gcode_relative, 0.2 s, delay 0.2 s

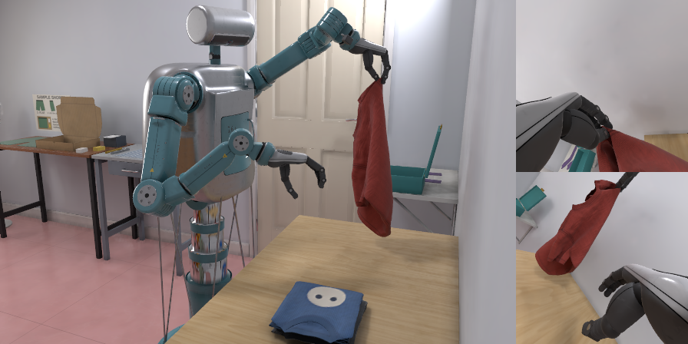R 438 -190 252, 39 18 -90, 82 38 43, 60, tips 15 10 125, 21 84 125, 4 84 125. L 568 79 533, 20 16 -97, -76 -59 -26, 0, tips 14 -47 122, 25 -53 125, 4 -56 124. Base. Camera 799 -1299 580, -40 88 -24, 91 42 0

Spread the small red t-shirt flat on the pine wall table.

T1 G91 G1 X-0.6 Y7.2 Z1.5 A-1.8 B-0.6 C1.5 S60.2
